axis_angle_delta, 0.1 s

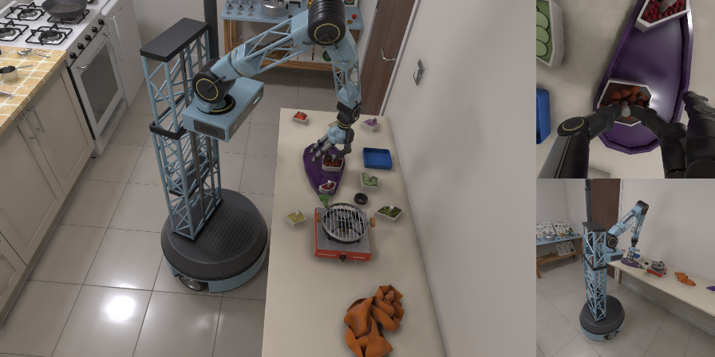R 548 213 68, -6 -4 -100, -88 -46 7, 9, tips 0 -17 175, 30 100 174, 0 15 177, -30 98 175. Base. Camera 732 -1133 1278, -24 65 -72, 92 40 5

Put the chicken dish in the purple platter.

position: 0.0 0.0 0.1; gripper: 0.0; thumb: 0.0 0.5 -0.2; index: 0.0 -0.1 0.0; middle: 0.0 -0.8 -0.3; ring: 0.0 -0.1 0.0
base: 0.0 0.0 0.0
